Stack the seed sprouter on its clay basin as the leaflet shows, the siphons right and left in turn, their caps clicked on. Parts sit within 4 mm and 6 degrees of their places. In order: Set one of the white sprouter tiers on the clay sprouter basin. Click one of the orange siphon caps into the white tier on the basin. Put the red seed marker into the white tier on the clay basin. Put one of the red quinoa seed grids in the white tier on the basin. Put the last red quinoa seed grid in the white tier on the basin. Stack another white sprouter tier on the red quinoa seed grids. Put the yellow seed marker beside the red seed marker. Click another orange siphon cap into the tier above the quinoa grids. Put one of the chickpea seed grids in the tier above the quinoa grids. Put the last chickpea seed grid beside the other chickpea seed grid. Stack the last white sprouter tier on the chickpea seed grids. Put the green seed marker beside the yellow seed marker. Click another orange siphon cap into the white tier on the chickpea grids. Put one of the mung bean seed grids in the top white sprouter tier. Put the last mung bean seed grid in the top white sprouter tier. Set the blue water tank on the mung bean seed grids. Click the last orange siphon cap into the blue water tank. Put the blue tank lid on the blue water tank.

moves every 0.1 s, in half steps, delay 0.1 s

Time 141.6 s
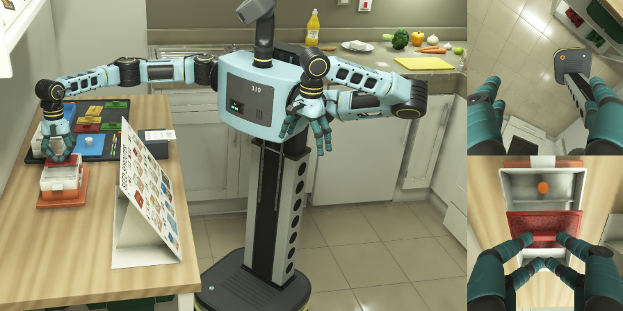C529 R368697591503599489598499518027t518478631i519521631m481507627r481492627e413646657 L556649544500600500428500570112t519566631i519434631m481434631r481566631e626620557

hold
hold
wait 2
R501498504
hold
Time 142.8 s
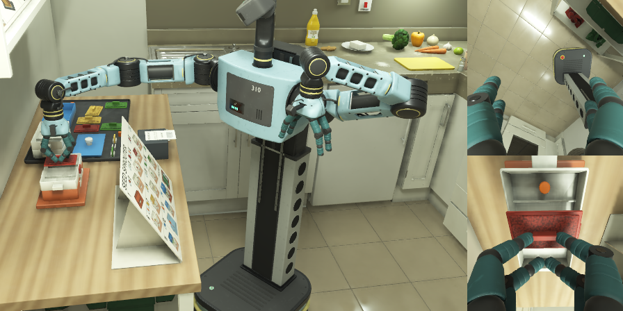C529 R367697591503599489598499518027t518478631i519521631m481507627r481492627e413646657 L556649544500600500428500570112t519566631i519434631m481434631r481566631e626620557

R501540504
R500540502
R502538502
R502532502
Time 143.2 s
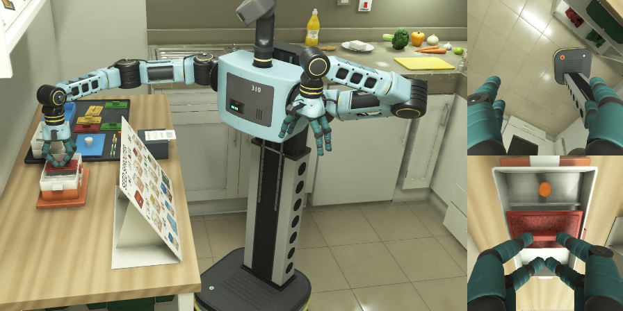C529 R367703591503599487598500518027t518478631i519521631m481507627r481492627e413648659 L556649544500600500428500570112t519566631i519434631m481434631r481566631e626620557

R502526502t500507498i500488496
Rt500502500i500496499
R502508502t500499500i500501500m500501500r500499500
Rt500497500i500503500m500503500r500497500
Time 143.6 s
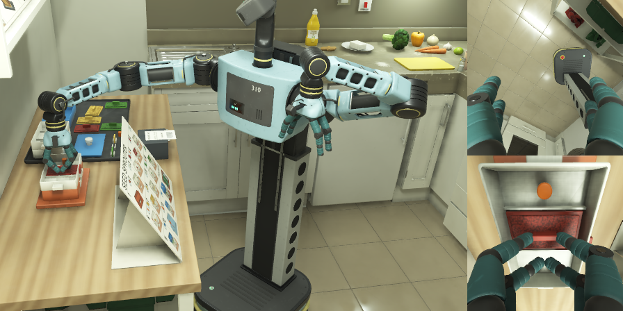C529 R367707591503599487598500518027t518478631i519521631m481507627r481492627e413650659 L556649544500600500428500570112t519566631i519434631m481434631r481566631e626620557

Rt500495500i500505500m500506501r500494501
Rt500494500i500506500m500514503r500487503
Rt500497500i500503500m500515503r500486503
Rt501500500m500513503r500488503
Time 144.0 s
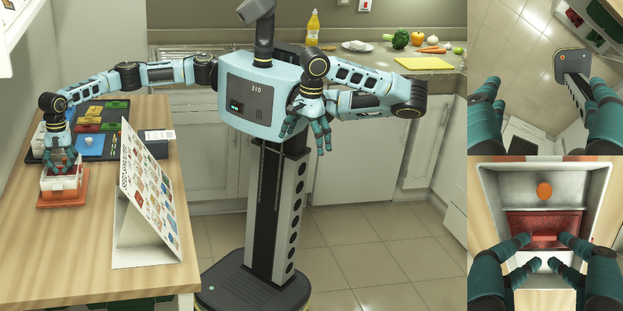C529 R367708591503599487598500518037t518473631i519526631m481513628r481486628e413650659 L556649544500600500428500570112t519566631i519434631m481434631r481566631e626620557

Rt500501500m500508502
Rt500501500m500505501r500496501
hold
hold
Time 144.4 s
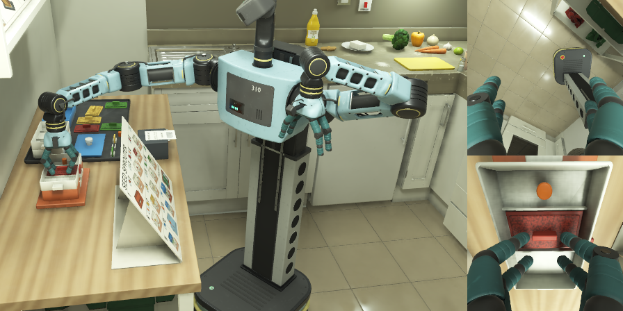C529 R367708591503599487598500518039t519472631i519527631m481526631r481474631e413650659 L556649544500600500428500570112t519566631i519434631m481434631r481566631e626620557

Rt500505500i500495500m500496500r500505500
hold
Rt500505500i500495500r500505500
Rt500505500i500495500m500496500r500505500
Rt500501500i500499500m500496500
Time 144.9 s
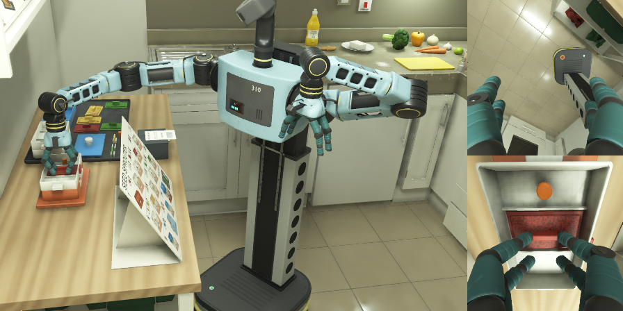C529 R367708591503599487598500518030t519477631i519523631m481523631r481478631e413650659 L556649544500600500428500570112t519566631i519434631m481434631r481566631e626620557

Rt500501499i500498499m500499500r500501499
Rt500504499i500492498m500496499r500505498
Rt500506498i500490497m500494498r500507497
Rr500506498
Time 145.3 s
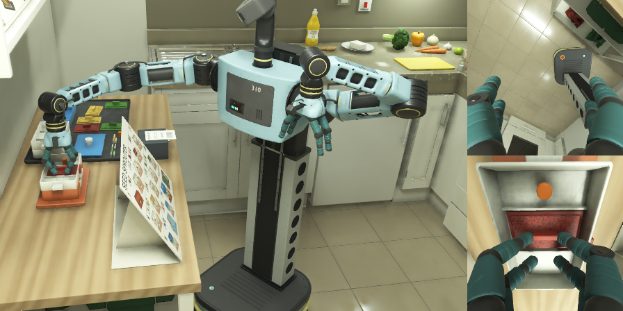C529 R367708591503599487598500518028t519478631i519522631m481519630r481483630e413650659 L556649544500600500428500570112t519566631i519434631m481434631r481566631e626620557

R503498506t500506499r500504499
Rt500503499i500495499m500499500r500500501
Rt500499500i500501500m500503501r500497501
Rt500498500i500502500m500505501r500495501
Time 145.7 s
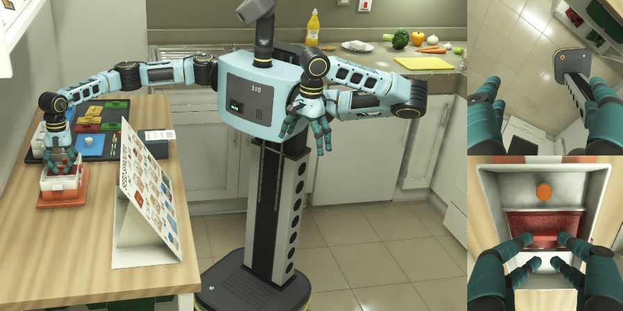C529 R367708592503599487598500518028t519478631i519522631m481515629r481487629e413650659 L556649544500600500428500570112t519566631i519434631m481434631r481566631e626620557

Rt500496500i500504500m500507501r500493500
Rt500496500i500504500m500506500r500494500
Rm500506501r500493501
Rm500505501r500493501
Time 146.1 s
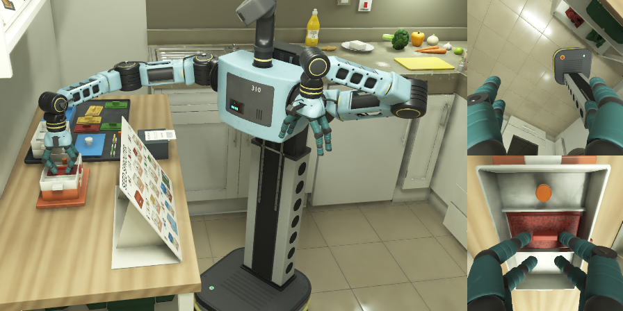C529 R367708592503599487598500518036t519474631i519526631m481522630r481480629e413650659 L556649544500600500428500570112t519566631i519434631m481434631r481566631e626620557

Rm500504501
Rm500503501r500496501
hold
hold
R502480502m500501500r500499500
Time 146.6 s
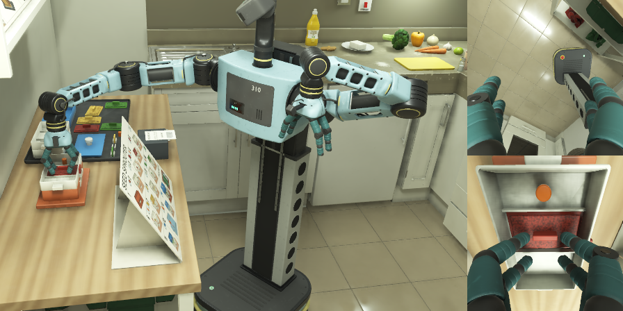C529 R367708592503599487598500518038t519473631i519527631m481526631r481474631e413650659 L556649544500600500428500570112t519566631i519434631m481434631r481566631e626620557

R502458502
R503430504
R502414512
R498424547
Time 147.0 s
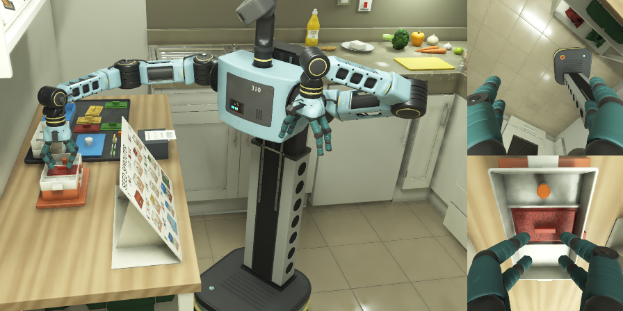C529 R368701592503599487598500518038t519473631i519527631m481527631r481473631e413649660 L556649544500600500428500570112t519566631i519434631m481434631r481566631e626620557

R494448586500502500500
R490478630
R486500657
R483516673
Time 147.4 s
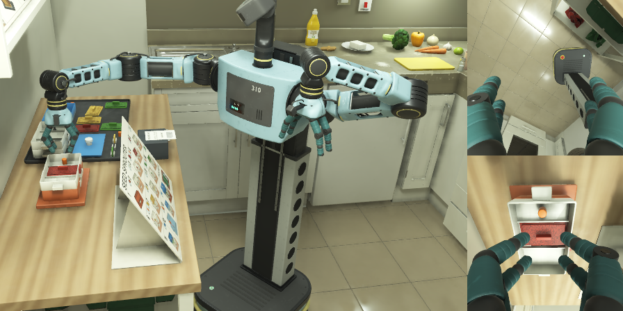C529 R366693604502599487598501517038t519473631i519527631m481527631r481473631e413646669 L556649544500600500428500570112t519566631i519434631m481434631r481566631e626620557

R484522679502502500500
R484524681
R484524681
R484524681502502500500
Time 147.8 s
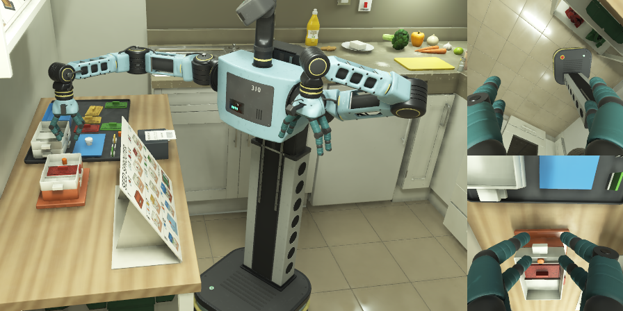C529 R363697631501599487599501517038t519473631i519527631m481527631r481473631e416646690 L556649544500600500428500570112t519566631i519434631m481434631r481566631e626620557

R486522681
R486522681502502500500
R486522681
R484524679502502500500
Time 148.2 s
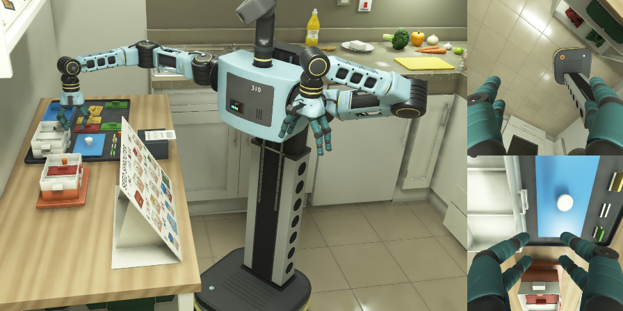C529 R360700659502599487599500516038t519473631i519527631m481527631r481473631e424645705 L556649544500600500428500570112t519566631i519434631m481434631r481566631e626620557

R483524677
R485534673
R487542662502502502500
R492548629
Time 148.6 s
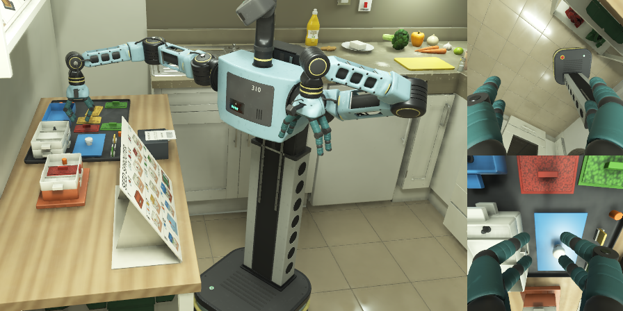C529 R357705686502599487599500515038t519473631i519527631m481527631r481473631e430643713 L556649544500600500428500570112t519566631i519434631m481434631r481566631e626620557

R493544592
R497532551
hold
hold
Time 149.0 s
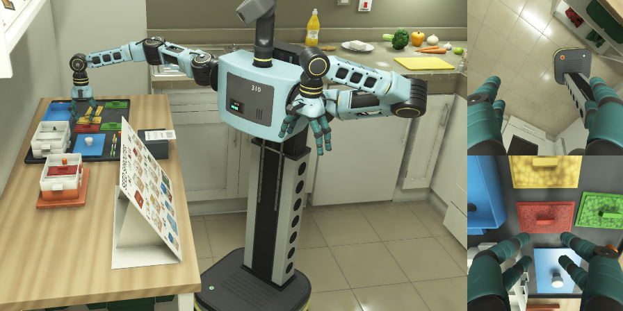C529 R356712701502599487599500515038t519473631i519527631m481527631r481473631e430643714 L556649544500600500428500570112t519566631i519434631m481434631r481566631e626620557

R503500504
hold
hold
hold
hold
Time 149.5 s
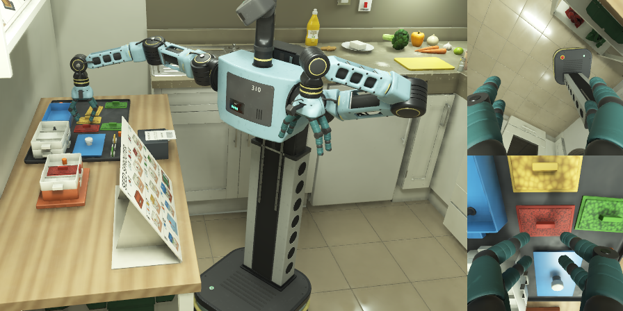C529 R356713702501599488599500515038t519473631i519527631m481527631r481473631e430643714 L556649544500600500428500570112t519566631i519434631m481434631r481566631e626620557

R502498498
R504498497
hold
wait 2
R502512500
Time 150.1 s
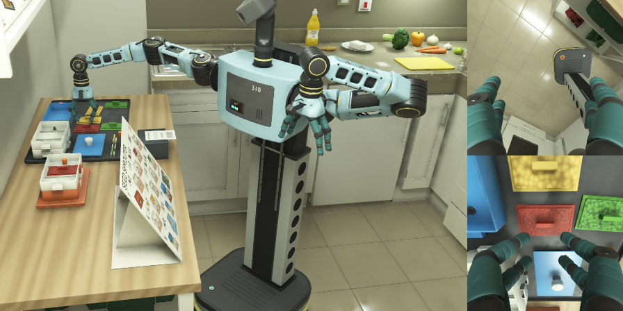C529 R356713701501599488599501514038t519473631i519527631m481527631r481473631e430643714 L556649544500600500428500570112t519566631i519434631m481434631r481566631e626620557

R502528500500502500500
R502538500
R502540502
R504538501
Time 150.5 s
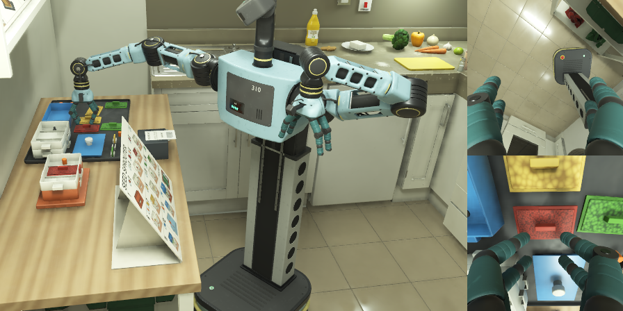C529 R356717701501599488599500514038t519473631i519527631m481527631r481473631e430644713 L556649544500600500428500570112t519566631i519434631m481434631r481566631e626620557

R502532500
R504522499
hold
R502504502
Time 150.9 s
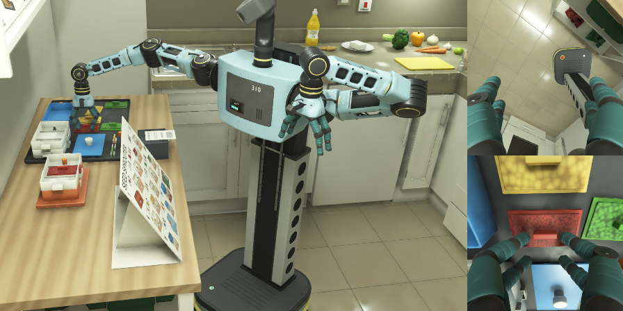C529 R356722701501599488599500514038t519473631i519527631m481527631r481473631e429645712 L556649544500600500428500570112t519566631i519434631m481434631r481566631e626620557

Rt500505500i500495500m500495500r500505500
hold
Rt500505500i500495500m500495500
Rt500505500i500495500m500495500r500505500
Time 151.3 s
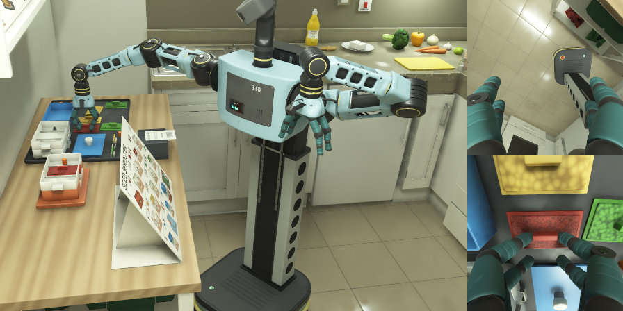C529 R356722701501599488599500514031t519477631i519524631m481523631r481477631e429645712 L556649544500600500428500570112t519566631i519434631m481434631r481566631e626620557

Rt500501500i500498500m500499500r500501500
Rt500503499i500493498m500495498r500505499
Rt500506498i500488496m500491497r500509497
Rt500509497i500486495m500488496r500511496
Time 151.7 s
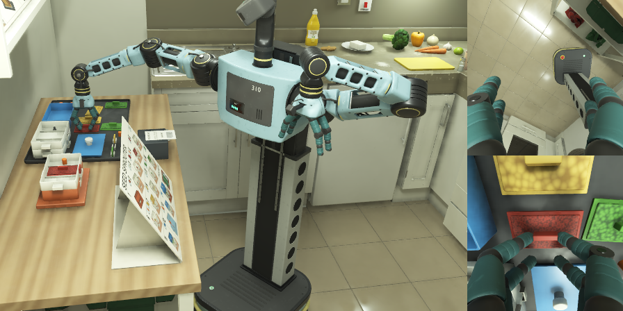C529 R356722701501599488599500514028t519478631i519523631m481519630r481481630e429645712 L556649544500600500428500570112t519566631i519434631m481434631r481566631e626620557

Rm500491497
Rt500510497i500486496m500494498r500506498
hold
hold
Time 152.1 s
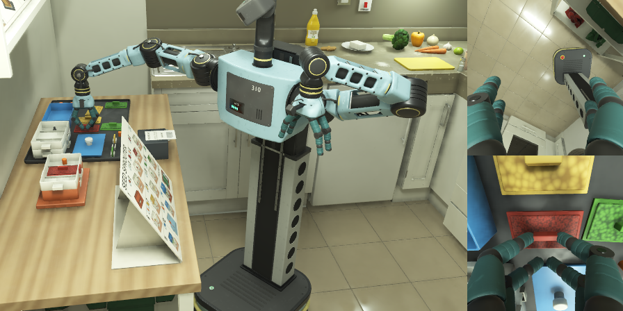C529 R356722701501599488599500514027t519479631i519522631m481509627r481491627e429645712 L556649544500600500428500570112t519566631i519434631m481434631r481566631e626620557

R502478500
R502456500
R502426500
R504406497500498500500
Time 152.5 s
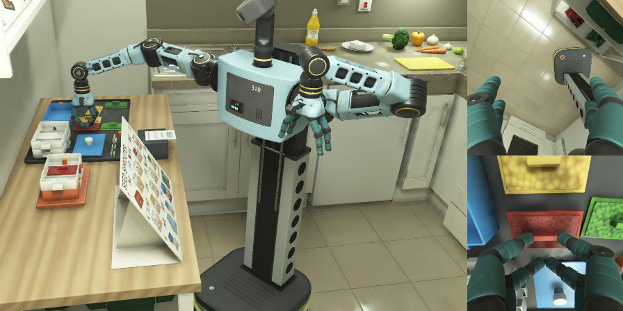C529 R356719701501599488599501514027t519479631i519522631m481508627r481492627e429644712 L556649544500600500428500570112t519566631i519434631m481434631r481566631e626620557

R503394479500486500500
R501392459500466500500
R500410429500432498500
R500432407500402498500
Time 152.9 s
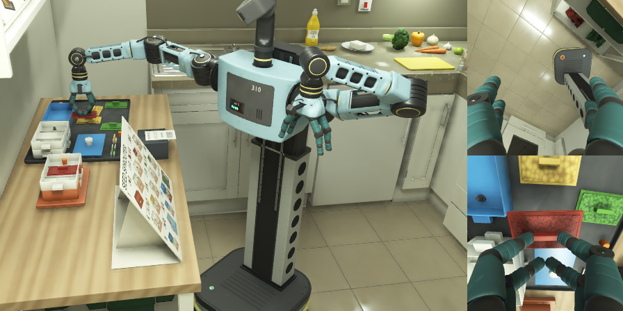C529 R356703698502599488597501523027t519479631i519522631m481508627r481492627e431642714 L556649544500600500428500570112t519566631i519434631m481434631r481566631e626620557

R499452385500378498500
R499462372500364498500
R500464366500362498500
R500466370500366500500
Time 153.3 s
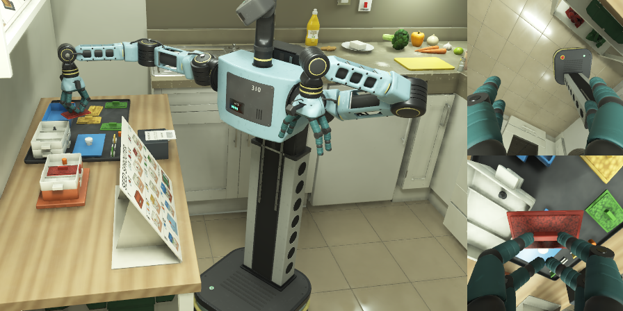C529 R356696681510599492565500576027t519479631i519522631m481508627r481492627e425644707 L556649544500600500428500570112t519566631i519434631m481434631r481566631e626620557

R502472390500388500500
R502478416500416500500
R502486451500448500500
R502492475
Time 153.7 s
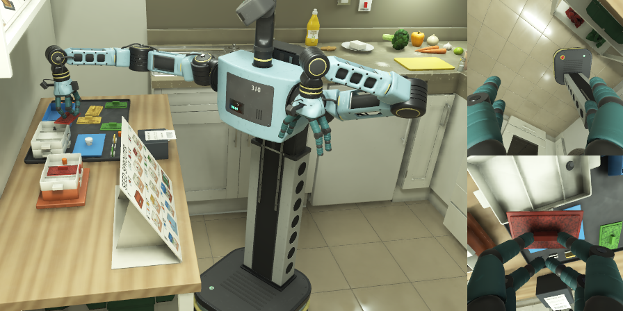C529 R355692664513599499512499599027t519479631i519522631m481508627r481492627e419646696 L556649544500600500428500570112t519566631i519434631m481434631r481566631e626620557

hold
hold
hold
hold
B498499504
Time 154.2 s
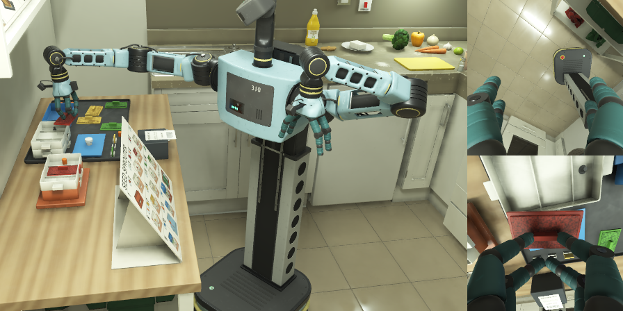C529 R355691662513599500505500600027t519479631i519522631m481508627r481492627e418646694 L556649544500600500428500570112t519566631i519434631m481434631r481566631e626620557

B494494515
B488488531
B482482546
B478478559
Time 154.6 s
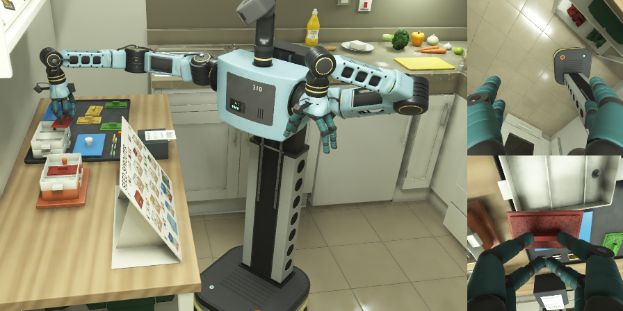C529 R354691655513599501499499600027t519479631i519522631m481508627r481492627e415646692 L561649549500600501424500565112t519566631i519434631m481434631r481566631e630620564

B475474567
B473472571
B473472571
B475475567
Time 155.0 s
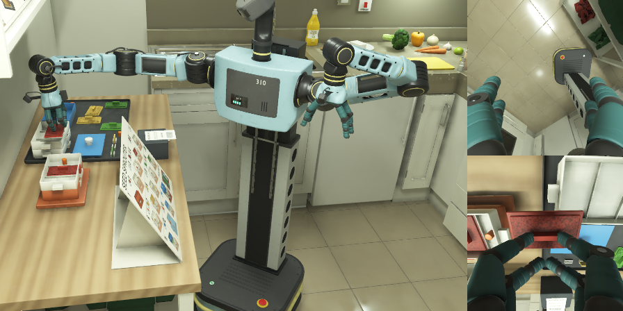C529 R353691635512599503479500598027t519479631i519522631m481508627r481492627e407646683 L577649571500600500413500549112t519566631i519434631m481434631r481566631e641620597

B479478557
B483483544
B489489529
B495496513
